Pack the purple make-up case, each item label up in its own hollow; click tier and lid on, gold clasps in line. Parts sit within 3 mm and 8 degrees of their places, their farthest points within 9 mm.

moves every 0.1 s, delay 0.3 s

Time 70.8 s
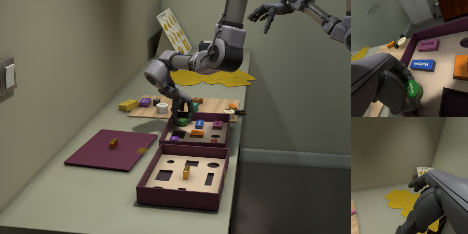C519 R587587792443582507457464583096t515488623i526605624m505606625r484606622l460602603e667586705 L504662695500600501419500441033t515479624i523430625m505430625r488457556l472460551e536586630

hold
L499501499t500490498i500505499m500505499
Lt500497500i500502500m500502500
Lt500501500i500499500m500499500
L499499500
Lt500501500i500499500m500499500
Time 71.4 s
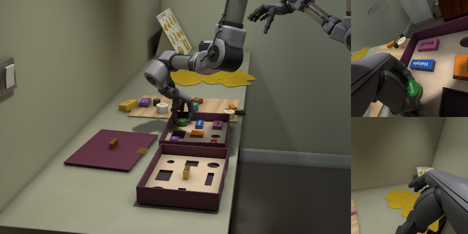C519 R587587792443582507457464583096t515488623i526605624m505606625r484606622l460602603e667586705 L504663695500600501419500441033t515479624i523430625m505430625r488457556l472460551e536586630

Li500499500m500499500
Lt500503500i500497500m500497500
Lt500505500i501494500m500493500r500501503l500501502
Lt500503500m500494500r500502506l500501504
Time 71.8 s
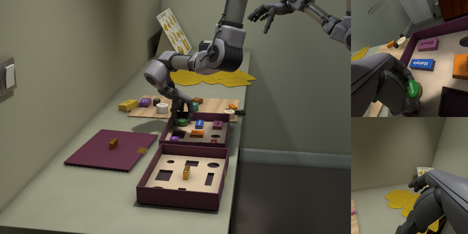C519 R587587792443582507457464583096t515488623i526605624m505606625r484606622l460602603e667586705 L504662695500600501419500441037t515480624i523428625m505428625r488457556l472460551e535586630

L500498500m500497500r500503507l501502505
L501491500r500501506l500501505
L500483501500499500500t500499500i500501500m500501500r500500504l500501504
L498476504500498500500m500501500r500500503
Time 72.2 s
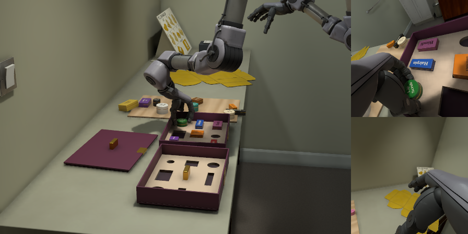C519 R587587792443582507457464583096t515488623i526605624m505606625r484606622l460602603e667586705 L504662695500600501419500441046t515484624i523423625m505423625r488459558l473461553e535586630

L495474511500495499500l500500502
L489478526500489499500
L484486539500485500500
L483494546500482500500
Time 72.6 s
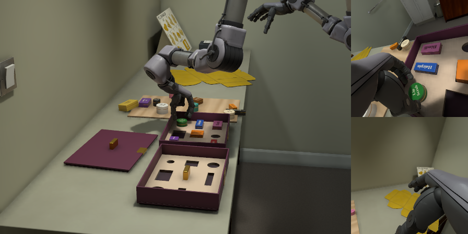C519 R587587792443582507457464583096t515488623i526605624m505606625r484606622l460602603e667586705 L503656695499600501420500440046t515483624i523423625m505423625r489460565l473462559e535585628

L482498546500482500500
L481500545500482500500
L482500544500482500500
L482500545500481500500
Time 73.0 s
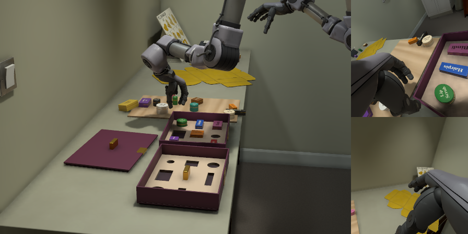C519 R587587792443582507458464583096t515488623i526605624m505606625r484606622l460602603e667586705 L498649710500600500434500425045t515483624i523423625m505423625r489460566l473462560e533586636

L482500546500481501500
L482500545500482501500
L483500543501483501500
L483501540501484501500
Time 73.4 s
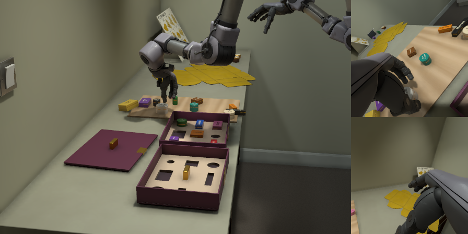C519 R587587792443582507458464583096t515488623i526605624m505606625r484606622l460602603e667586705 L490649729501600500457500410045t515483624i523423625m505423625r489460566l473462560e532586653

L485504536500485501500
L488507530500488501500
L491510523500490501500
L494511514500494501500
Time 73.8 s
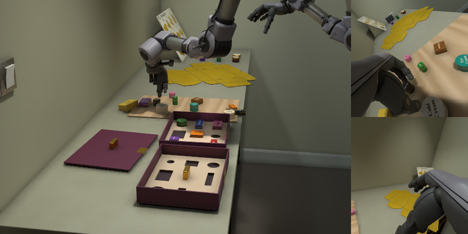C519 R587587792443582507458464583096t515488623i526605624m505606625r484606622l460602603e667586705 L482649748501600500481500402045t515483624i523423625m505423625r489460566l473462560e530583670

L497510507500497501500
L499506503
L500503500500499500500
hold
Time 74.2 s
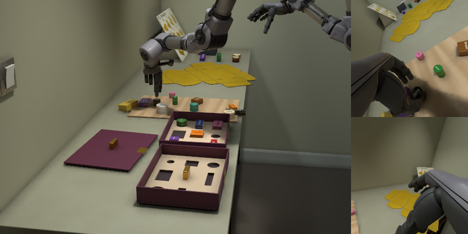C519 R587587792443582507458464583096t515488623i526605624m505606625r484606622l460602603e667586705 L478653759500600500496500400045t515483624i523423625m505423625r489460566l473462560e528579680

hold
L500506500
L500512500500501500500
L499514500
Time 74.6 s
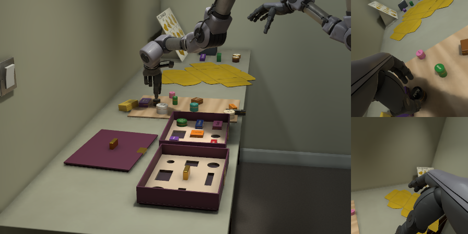C519 R587587792443582507457464583096t515488623i526605624m505606625r484606622l460602603e667586705 L478655759500600500498500400045t515483624i523423625m505423625r489460566l473462560e527578682

L499514500t500498500i500502500m500502500
L500511500t500495500i500505500m500506500
L501508500t500491500i499508500m500509500
Lt500489500i499510500
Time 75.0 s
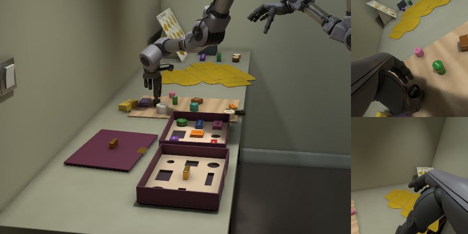C519 R587587792443582507457464583096t515488623i526605624m505606625r484606622l460602603e667586705 L478659759500600500497500400045t515483624i523423625m505423625r489460566l473462560e526576684

Lt500496500i500505500m500505500
Lt500496500i500504500m500504500
Lt501497499i500501499m500502499
Lt501491498i500504499m500504498r500499498l500500498
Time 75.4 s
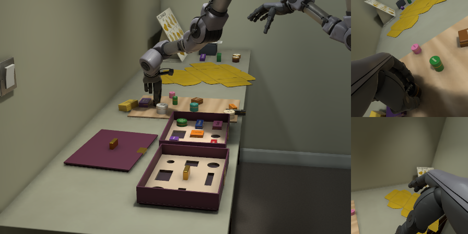C519 R587587792443582507457464583096t515488623i526605624m505606625r484606622l460602603e667586705 L478662759500600500497500400029t515475624i522431625m505431626r489460566l473462560e524575686

Lt501489497i500504499m500504498r500500497
L500499500t501492498l500500497
L499493500t501491498i500505499m500505499r500500497
L500485500t501492498r500500497l500500498
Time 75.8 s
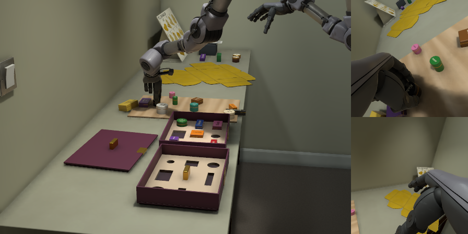C519 R587587792443582507457464583096t515488623i526605624m505606625r484606622l460602603e667586705 L478662759500600500497500400027t515474624i522432625m505433625r489460565l473462559e524575685

L500476499l500500498
L502471496r500500497l500500498
L510472484
L519478469500501500500t501489498i500505499m500505498r500499497l500499498
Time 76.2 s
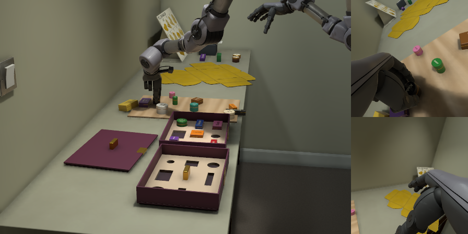C519 R587587792443582507457464583096t515488623i526605624m505606625r484606622l460602603e667586705 L478659759500600500497500400026t515473624i522433625m505433625r489460561l473462556e526576684

L526490458500502500500t501488497i500506499m500506498l500499498
L527497455500502500500t501487497r500499498l500499498
L528500454500502499500r500499499l500499498
L528501454500502499500r500499499
